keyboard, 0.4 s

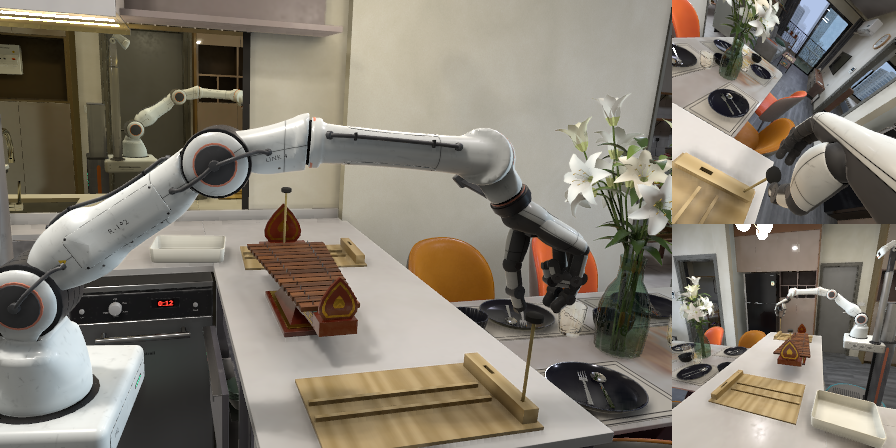R 373 350 928, 3 100 0, 98 -3 22, 43, tips 21 35 177, 34 98 178, 9 99 178, -14 57 94, -30 55 84. Base. Camera 589, 1 24 97, 100 -5 0

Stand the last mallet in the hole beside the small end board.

> f22 x1
